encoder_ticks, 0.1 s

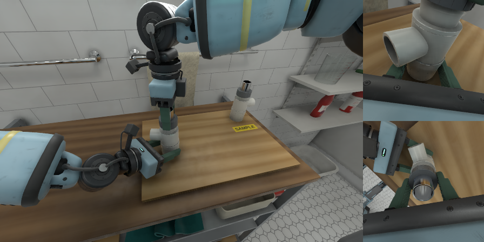R joints 163 13 -118 84 -49 80 168, 529 -55 147, 0 0 -100, 94 -35 0, 51. L joints 143 25 -128 118 -21 -28 -55, 529 -51 35, 48 -81 -34, -86 -51 -1, 57. Torso joints 298. Base. Camera 231 -20 371, 77 -18 -61, -23 -97 0
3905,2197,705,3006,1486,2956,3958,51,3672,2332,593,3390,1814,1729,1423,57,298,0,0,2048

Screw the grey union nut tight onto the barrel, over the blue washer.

3910,2195,698,3005,1493,2953,3971,41,3675,2330,592,3390,1818,1730,1424,47,298,0,0,2048
